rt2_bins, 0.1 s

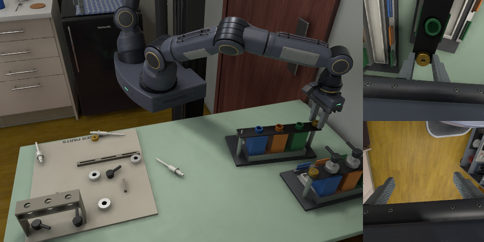R 250 -279 305, 0 0 -100, 0 100 0, 110. L -271 691 135, 0 0 -100, -16 -99 0, 31. Base. Camera 510 1196 775, -37 -69 -62, -88 47 1

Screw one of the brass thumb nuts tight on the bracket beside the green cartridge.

0 128 128 128 128 128 128 0 128 128 128 128 128 170 184 128 128 128
